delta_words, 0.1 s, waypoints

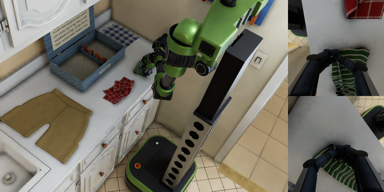R 326 1509 1620, 5 100 2, 29 0 -96, 0, tips 0 -6 142, 12 7 144, -12 8 144. L 239 1508 1443, -3 100 2, -80 -3 59, 0, tips 0 2 141, 12 -2 143, -12 -4 144. Base. Camera 1539, 12 77 63, 99 -15 0

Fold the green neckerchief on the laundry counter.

R right 4 down 2 near 2 open 1t500513493i500488495m500487494 L right 4 down 2 near 2t500487493i500510495m500512494
